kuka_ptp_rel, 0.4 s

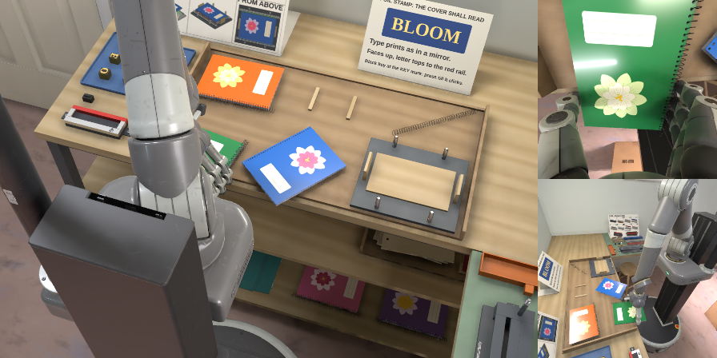R joints -29 38 -3 136 13 7 108, 373 147 23, 0 -1 -100, -14 -99 1, 151, tips 0 -89 176, 30 85 178, 0 85 179, -30 85 179. Torso joints 822. Base. Camera -464 -345 1303, 56 20 -81, 32 -95 -1

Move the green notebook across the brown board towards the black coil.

PTP_REL {A1 -2.25, A2 -5.21, A3 -2.31, A4 1.40, A5 -1.17, A6 4.63, A7 -0.91}
GRIP(136.4)
